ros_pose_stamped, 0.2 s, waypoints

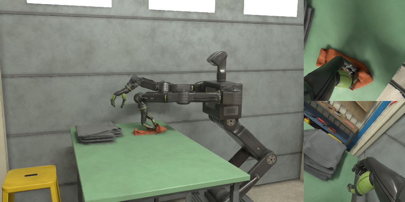R 727 -188 978, 17 2 -98, 98 3 17, 40, tips 15 19 125, 21 74 126, 4 74 125, -13 75 122, -28 76 109. L 499 -2 859, -77 31 -56, -52 21 83, 0, tips 18 -46 122, 23 -60 126, 5 -53 125, -13 -50 122, -28 -52 109. Base. Camera 961 1824 1329, -23 -96 -16, -97 23 0
right_pose: {position: {x: 0.7275, y: -0.1880, z: 0.9779}, orientation: {x: 0.692, y: 0.717, z: 0.067, w: 0.057}}
right_gripper: {position: 0.0398}
right_thumb: {thumb_x: 0.0145, thumb_y: 0.0192, thumb_z: 0.1248}
right_index: {index_x: 0.0213, index_y: 0.0739, index_z: 0.1255}
right_middle: {middle_x: 0.0042, middle_y: 0.0741, middle_z: 0.1254}
right_ring: {ring_x: -0.0126, ring_y: 0.0747, ring_z: 0.1216}
right_little: {little_x: -0.0280, little_y: 0.0763, little_z: 0.1094}
left_pose: {position: {x: 0.4992, y: -0.0016, z: 0.8594}, orientation: {x: 0.495, y: -0.730, z: -0.390, w: 0.264}}
left_gripper: {position: 0.0000}
left_thumb: {thumb_x: 0.0180, thumb_y: -0.0458, thumb_z: 0.1219}
left_index: {index_x: 0.0225, index_y: -0.0599, index_z: 0.1263}
left_middle: {middle_x: 0.0047, middle_y: -0.0535, middle_z: 0.1247}
left_ring: {ring_x: -0.0127, ring_y: -0.0498, ring_z: 0.1219}
left_little: {little_x: -0.0278, little_y: -0.0516, little_z: 0.1094}
base: {forward: 0.0000, left: 0.0000, turn_left: 0.000}

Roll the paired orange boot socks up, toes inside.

right_pose: {position: {x: 0.7274, y: -0.1882, z: 0.9779}, orientation: {x: 0.692, y: 0.717, z: 0.067, w: 0.057}}
right_gripper: {position: 0.0396}
right_thumb: {thumb_x: 0.0146, thumb_y: 0.0190, thumb_z: 0.1248}
right_index: {index_x: 0.0213, index_y: 0.0740, index_z: 0.1255}
right_middle: {middle_x: 0.0042, middle_y: 0.0742, middle_z: 0.1253}
right_ring: {ring_x: -0.0126, ring_y: 0.0748, ring_z: 0.1216}
right_little: {little_x: -0.0279, little_y: 0.0765, little_z: 0.1094}
left_pose: {position: {x: 0.5041, y: -0.0071, z: 0.8597}, orientation: {x: 0.487, y: -0.749, z: -0.376, w: 0.245}}
left_gripper: {position: 0.0001}
left_thumb: {thumb_x: 0.0194, thumb_y: -0.0724, thumb_z: 0.1066}
left_index: {index_x: 0.0197, index_y: -0.0368, index_z: 0.1163}
left_middle: {middle_x: 0.0049, middle_y: -0.0452, middle_z: 0.1202}
left_ring: {ring_x: -0.0127, ring_y: -0.0497, ring_z: 0.1219}
left_little: {little_x: -0.0276, little_y: -0.0521, little_z: 0.1094}
base: {forward: 0.0001, left: 0.0003, turn_left: 0.000}
